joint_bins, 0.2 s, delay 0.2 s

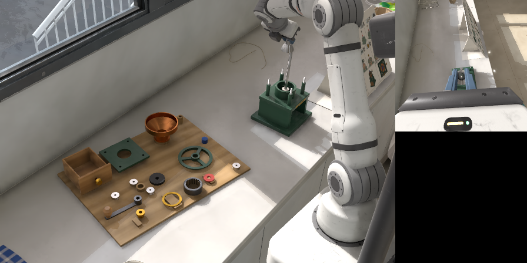R joints 27 26 93 -50 49 -90, 557 -404 354, 3 -67 -74, -100 -5 0, 16. Torso joints 536. Base. Camera -281 953 1233, 52 -57 -64, -73 -69 2

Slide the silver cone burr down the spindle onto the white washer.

129 130 126 128 127 126 1 128 128 128 128
